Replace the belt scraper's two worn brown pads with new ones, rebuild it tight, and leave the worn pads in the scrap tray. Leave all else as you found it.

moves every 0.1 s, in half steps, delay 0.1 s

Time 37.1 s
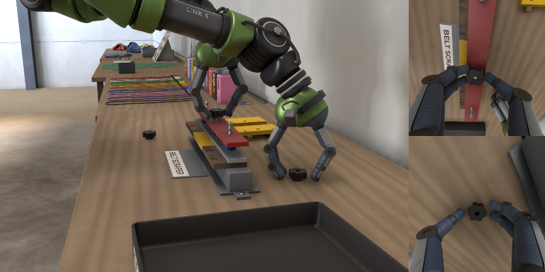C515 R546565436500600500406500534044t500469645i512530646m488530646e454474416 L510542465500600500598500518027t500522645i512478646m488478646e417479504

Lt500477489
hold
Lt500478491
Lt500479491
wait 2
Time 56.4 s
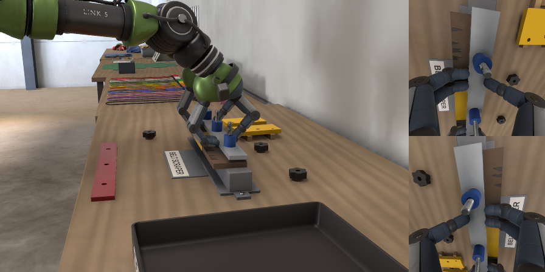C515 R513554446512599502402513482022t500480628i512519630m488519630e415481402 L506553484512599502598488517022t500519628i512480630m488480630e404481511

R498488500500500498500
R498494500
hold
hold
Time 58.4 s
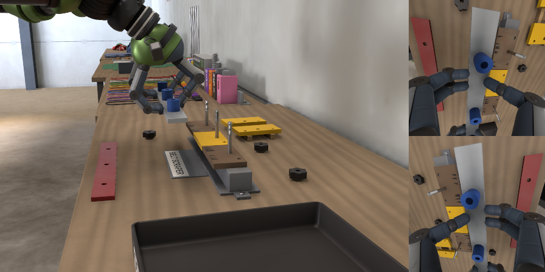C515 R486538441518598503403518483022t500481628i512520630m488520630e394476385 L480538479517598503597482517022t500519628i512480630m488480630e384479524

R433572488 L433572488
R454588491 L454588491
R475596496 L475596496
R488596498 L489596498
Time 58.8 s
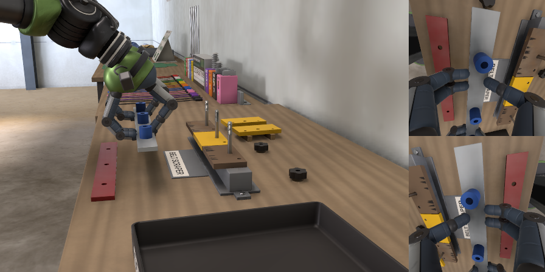C515 R476551439518598503403518483022t500481628i512520630m488520630e391473376 L469550477517598503597483517022t500519628i512480630m488480630e381478530

R496586501 L496586501
R498568500 L498568500
R498548500t500517488i500488495m500489496 L498548500
R498530500i500489495 L498530500t500485492
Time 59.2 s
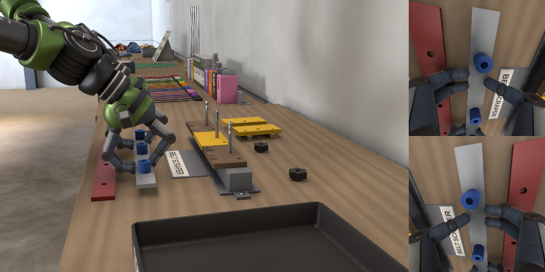C515 R475565439517598503403518483022t500481628i512520630m488520630e395475378 L468565477517599502597483517022t500519628i512480630m488480630e384479528

R498518500t500508495i500494498m500495498 L498518500t500493497i500506497m500506497
R498506500t500499500i500499500m500499500 Lt500501500i500501500m500501500
Rt500498500i500502500m500502500 Lt500502500i500498500m500498500
Rt500497500i500504500m500504500 Lt500503500i500496500m500497500
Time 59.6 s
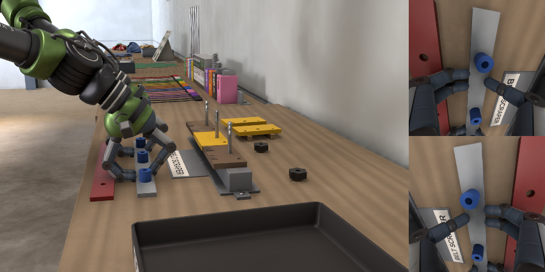C515 R475568439517598503403517483022t500480628i512519630m488519630e396475380 L468568477517599502597483517023t500520629i512481630m488481630e386479527

R500488500t500496500i500505500m500505500 L498486500t500504500i500495500m500495500
R500474500t500491501i500511501m500511501 L498470500t500509500i500490500m500491500
R500444500t500491501i500510501m500511501 L498440500t500509500i500491500m500491500
R498418498i500507501m500507501 L500412500
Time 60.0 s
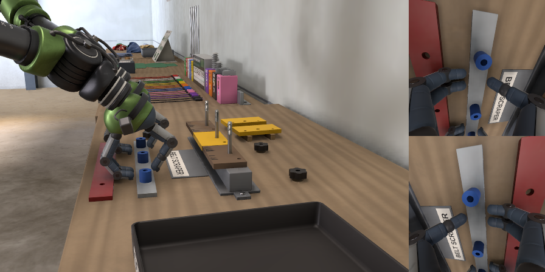C515 R475566439517598503403518483036t500473629i512527630m488526630e396475379 L468565477517599502597483517036t500527629i512473630m488474630e385479527

R498394500i500503500 L500388502i500497500
R501380504 L503374506t500502501
R510380523500500502500t500491510i500508509m500508509 L520378521500500502500t500509510i500492510m500491510
R521390545499500504500t500494508i500504506m500504506 L543394544501498504500t500506508i500496506m500496506
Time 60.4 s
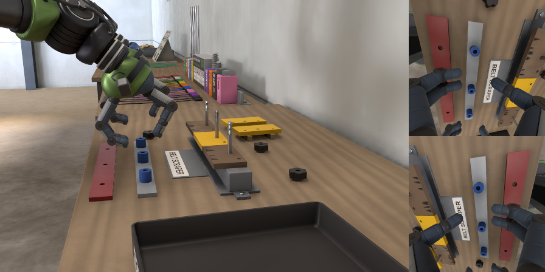C515 R475548439518598503403518483046t500468629i512531631m488531631e392473375 L469547478517599502597483517046t500532629i512469630m488469631e381478531

R536418573499500508500t500492509i500507508m500507508 L569424566499496506500t500508509i500492509m500492509
R548450596498500511500t500495508i500504508m500504508 L588456581499494506500t500508508i500491508m500492508
R556476611498500511500t500496507 L597480590499494506500t500507508i500492509m500492509
R559490616498500511500t500496506i500504506m500504506 L600494595499492506500t500509505i500494504m500494504
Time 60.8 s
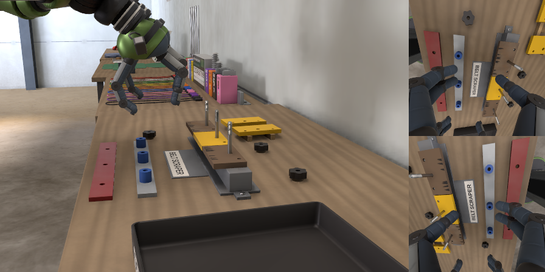C515 R481535452513599502402513483065t500458642i512541642m488541643e398476381 L480534488513599502597487519069t500543642i512457643m488457643e379478525

R559496618498500511500t500497503i500503503m500503503 L600498595499492506500i500495502m500495502
R559498616500500512500t500498501 L598500596499492506500t500508501i500496501m500495501
R557498616500498510500 L596498594501494506500t500505500i500494501m500494501
R557498615500500510500 L596498594501494506500t500512500i500487500m500487500
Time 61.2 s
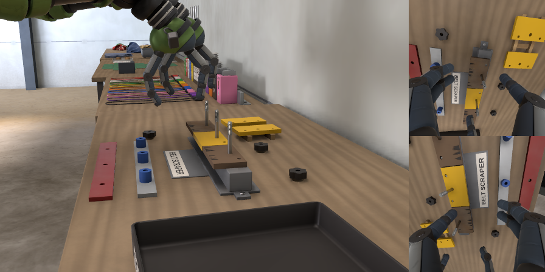C515 R490534469508600501402508483072t500455646i512544646m488544647e415481398 L495534503509600501597491523082t500551645i512452646m488452646e389481515

R552510607500500510500 L596498594501494506500t500518500i500481500m500484500
R545530592499500508500 L596498594499494506500t500514501i500482500m500482500
R530546564499500506500 L598502592499494506500t500511500
R516550534 L595508590499494506500i500495500
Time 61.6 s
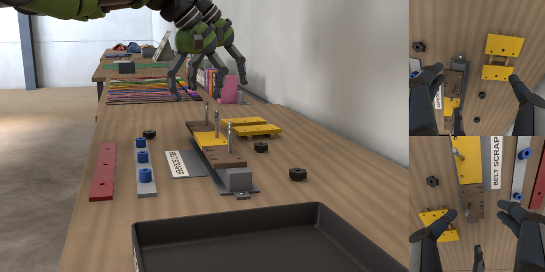C515 R501538489501600500402501482072t500455645i512544647m488544647e429480416 L514534521504600500596496527120t500569646i512431647m488432647e406481513

R504536512 L583530578499494506500
R498520500 L565556563501494504500
L539570538
L519564519
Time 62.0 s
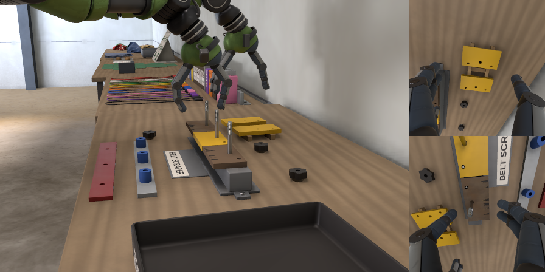C515 R502544493500600500402500482072t500455645i512544647m488544647e432479421 L529541534500600500595500530126t500573646i512428647m488429647e425478516

L505544505
L500522500500500500500
hold
hold
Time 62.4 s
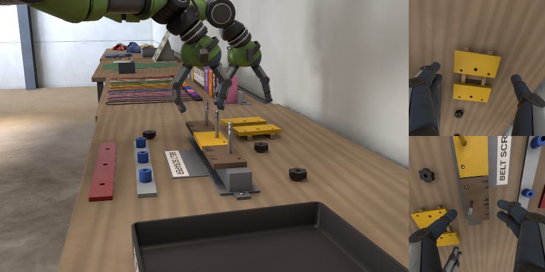C515 R502544492500600500402500482072t500455645i512544647m488544647e432479421 L530548536500600500595500531126t500573646i512428647m488429647e429477517

hold
hold
hold
hold
R500498498
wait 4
Lm500499500
Lt500501500i500499500m500498500
Lt500502500i500498500m500498500
Lt500502500
Lm500499500
hold
hold
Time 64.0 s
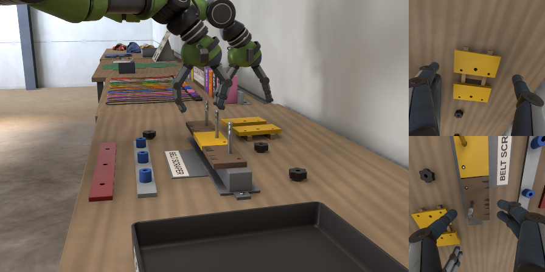C515 R502544492500600500402500482072t500455645i512544647m488544647e432479421 L530548536500600500595500531126t500575646i512426646m488426646e429477517

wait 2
Rt500495501i500505501m500505501
Rt500485502i500515502m500515502
Rt500479502i500523501m500524501
Rt500479500i500521500m500524499
Rt500483498i500516498m500516498
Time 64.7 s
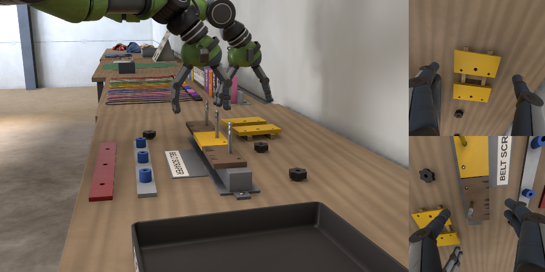C515 R502544492500600500402500482107t500438648i512562649m488563649e432479421 L530548536500600500595500531126t500575646i512426646m488426646e429477517

hold
hold
hold
R498506498t500505500i500496500m500496500 L498514498t500499500i500501500m500501500
R498512498t500509500i500491500m500491500 L498530498500502500500t500494502i500505502m500505502
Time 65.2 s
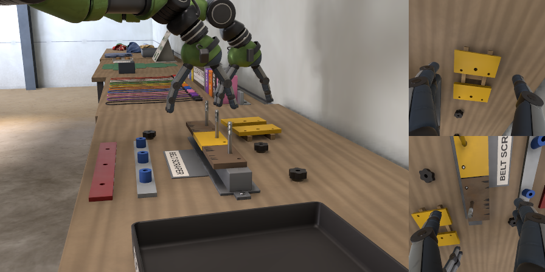C515 R502544492500600500402500482126t500425645i512573647m488574647e432479421 L530548536500600500595500531126t500575646i512426646m488426646e429477517

R498518498t500512500i500489500m500489500 L496550499t500498500i500502500m500503500
R498518498t500511499i500489499m500490499 L498560500502504500500t500494502i500505502m500505502
R498520498t500511499i500490499m500490499 L496558501502504500500t500502499i500499499m500499499
R498520498t500511500i500489500m500490500 L498546500t500495501i500503501m500503501
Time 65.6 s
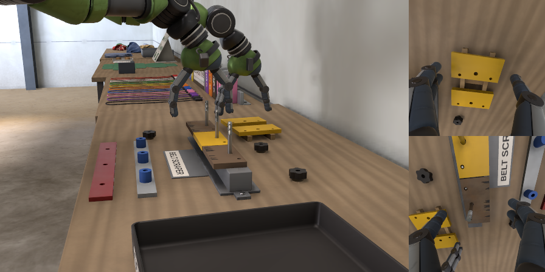C515 R502546492500600500402500483107t500437646i512561647m488562647e432479421 L530555536500600500595500530124t500571647i512430647m488430647e431476517

R498526498t500512500i500488500m500489500 L498526498500502498500t500500499i500500499m500501499
R498530498t500511500i500489500m500488500 L498512498t500491499i500509499m500509499
R498536498t500507500i500495500m500495500 L498504498t500492499i500509499m500509499
R498534498t500503500i500498500 Lt500491499i500510499m500510499
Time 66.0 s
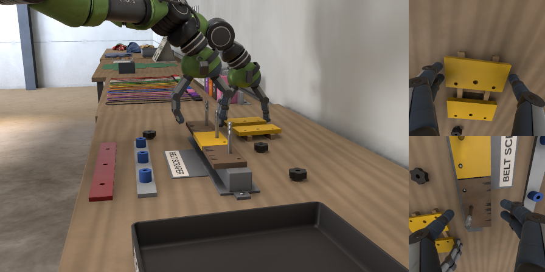C515 R502550492500600500402500483084t500449645i512549647m488551647e433479422 L530562536500600500596500528120t500568647i512431648m488432648e433475518

R500526498t500509500i500491500m500492500 Lt500499500i500510500m500501500
R500514498t500512500i500488500m500488500 L498494498t500492502i500506502m500506502
Rt500512500i500488500 L498478498t500480503i500511503m500514503
Rt500512500i500488500m500488500 L496462499500498500500t500471502i500517502m500520502
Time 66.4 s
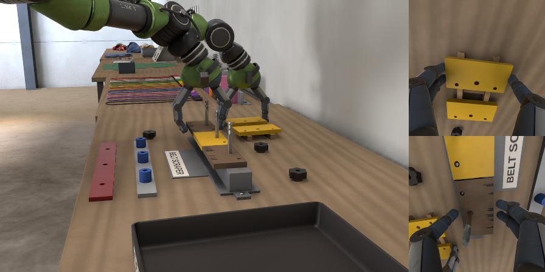C515 R502556492500600500402500482063t500460645i512540647m488541647e433478423 L530562536500600500596500528107t500564645i512440646m488439647e433475518

Rt500501500i500499500m500492500 L488450500500488500500t500474501i500519502
R496496499t500509498i500493499m500494499 L478450501500476500500t500474500i500521501m500522501
R498482498t500519495i500486497m500488497 L468464501500464500500
R498460498t500526493i500481496m500483496 L464480502500458500500t500475501
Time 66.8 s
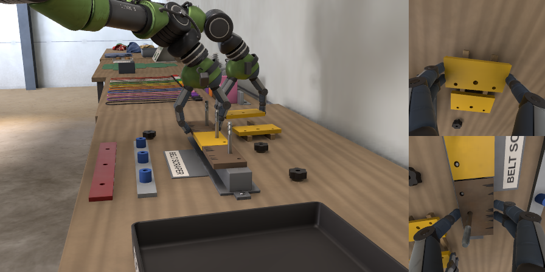C515 R502556492500600500402500483055t500464646i512536647m488535647e433478423 L528555536500600500594500534104t500560646i512439647m488438647e429477517

R500426498t500524493m500482496 L462492500500454500500
R500398498t500524493i500479495m500480495 L462496502500452500500
R498386498502502500500 L460496502502452500500
R500394488500508500500 L460498502502454500500
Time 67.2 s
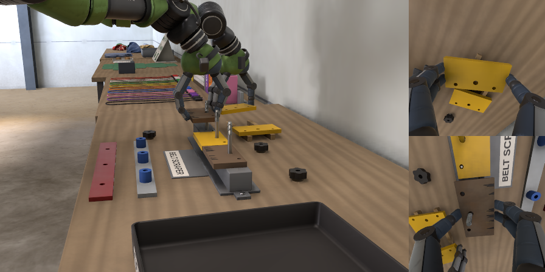C515 R502546492500600500402500483052t500466645i512535647m488535647e432479421 L522553536500600500582500557104t500560646i512439647m488439647e424478516

R512430433500516500500 L462498500500454500500
R525468375500522500500 L462498500500454502500
R531496341500524500500 L462498500500454502500
R530504343500524500500 L462496500500454502500
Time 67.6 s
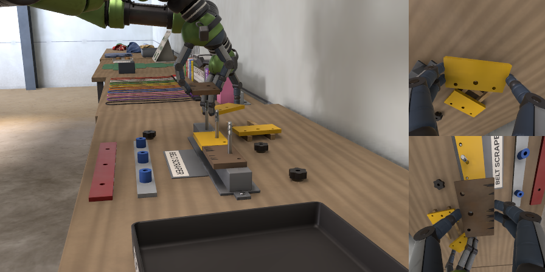C515 R504532484500600501401500490052t500466645i512535647m488535647e430480416 L516553537500600500564500577104t500560646i512439647m488439647e420479515

R528506356500526500500 L461498498500454500500
R525506364498526500500 L462500500500452500500
R526506368498526500500 L462500502500454500500
R526506368498526498500 L462498502500454500500
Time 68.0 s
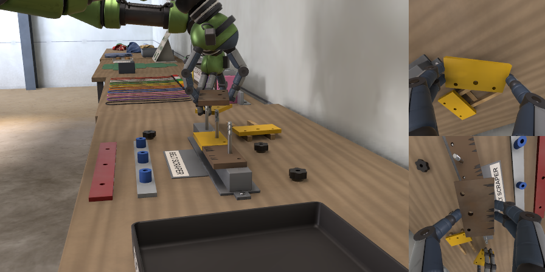C515 R509533458500600501400500505052t500466645i512535647m488535647e422481406 L509553537500600500540500592104t500560646i512439647m488439647e418480514

R528508368498526498500 L464498502500454500500
R527508366498526498500 L464498500500452502500
R527506366500524500500 L464498500500452502500
R527506366500524500500 L464498500500454502500
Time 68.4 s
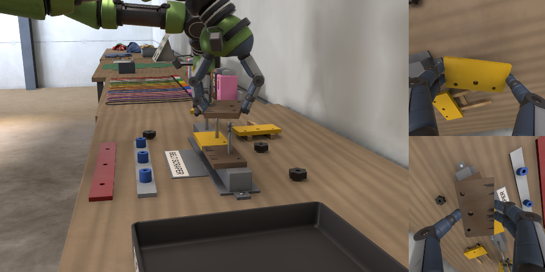C515 R513534438500600501402500518052t500466645i512535647m488535647e418481403 L504553538501600500517500599104t500560646i512439647m488439647e416480514

R527506366498526500500 L464498502500454500500
R527506366498526498500 L464500502500454500500
R527504366498526498500 L464504502500454500500
R528504368498526498500 L466512501500456502500
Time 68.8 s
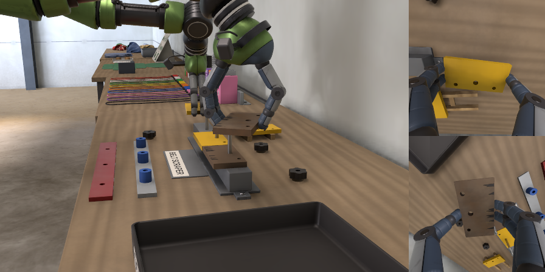C515 R519536413500600501406499534052t500466645i512535647m488535647e417481404 L497553538500600500485500599104t500560646i512439647m488439647e415480514

R528506368498526500500 L472534500500462502500
R528506368498526500500 L478556500500470500500
R527506366498526500500 L486562500500482500500
R529506366498524498500 L492554499t500481502i500516502m500516502
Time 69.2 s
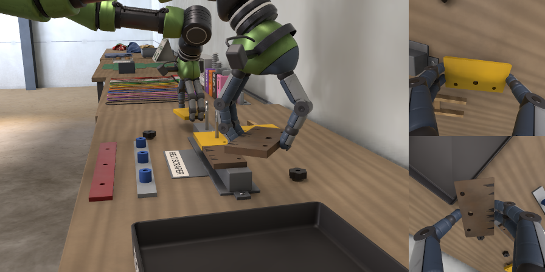C515 R523537390500600501412499548052t500466645i512535647m488535647e422481404 L493558538500600500463500593104t500560646i512439647m488439647e416480514

R528510368498524498500 L498530500t500494501i500505501m500505501
R526518372498524498500 Lt500501500i500499500m500499500
R521542393498522500500 L498498500t500502500i500498500m500498500
R517566418498516500500 L496494501t500503500i500497500m500497500
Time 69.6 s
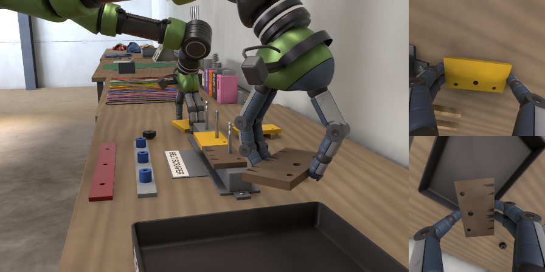C515 R528539367500600501420500561052t500466645i512535647m488535647e431480401 L492565538500600500459500591107t500561646i512438647m488438647e418480514

R509572452 L498484500t500503500i500496500m500496500
R504560477500504498500 L498474500500506500500t500504500i500498500m500498500
R499536494 L498472500500536500500
L496478501498570500500t500496500i500504500m500504500
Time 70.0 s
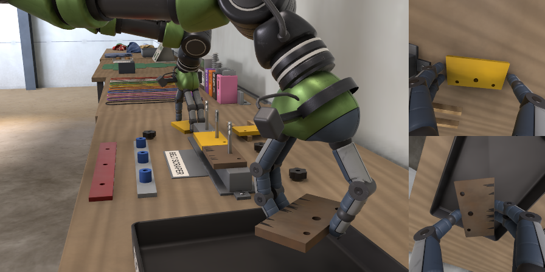C515 R531550356500600501425499566052t500466645i512535647m488535647e438479397 L492563538500600500460500592115t500565645i512434647m488433647e417480514

L496488501498596500500m500505500
L496494501498606500500t500492500i500508500m500508500
L498498500500608500500i500504500m500505500
L498500502500608498500t500492500i500507500m500508500
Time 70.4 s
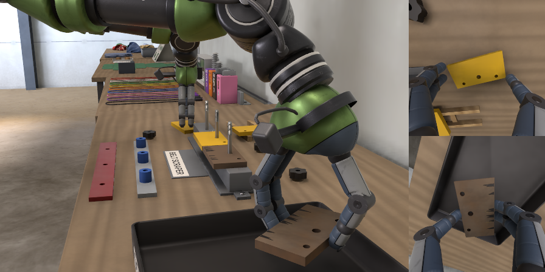C515 R531552356501600501425500566052t500466645i512535647m488535647e438479397 L492560538499600499506501600105t500561646i512439647m488439647e408481513

L498500502500608498500t500495500i500509500m500505500
L498500502500608498500t500492500m500508500
L498498500498608500500t500490500i500511500m500511500
L498498502498602500500t500493500i500503500m500505500
